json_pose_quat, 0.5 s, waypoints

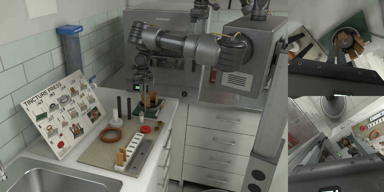R 317 -20 1386, 0 0 -100, 0 100 0, 110. L 574 99 1031, 0 0 -100, -44 -90 0, 8. Base. Camera -175 1094 1650, 53 -71 -46, -80 -60 0
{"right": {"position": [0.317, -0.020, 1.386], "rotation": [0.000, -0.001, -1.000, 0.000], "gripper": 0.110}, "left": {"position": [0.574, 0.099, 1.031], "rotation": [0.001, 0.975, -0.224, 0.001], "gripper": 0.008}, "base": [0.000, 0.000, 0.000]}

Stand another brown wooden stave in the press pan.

{"right": {"position": [0.316, -0.021, 1.386]}, "left": {"position": [0.573, 0.099, 1.024], "rotation": [0.000, 0.976, -0.219, -0.002], "gripper": 0.000}, "base": [0.000, 0.000, 0.001]}
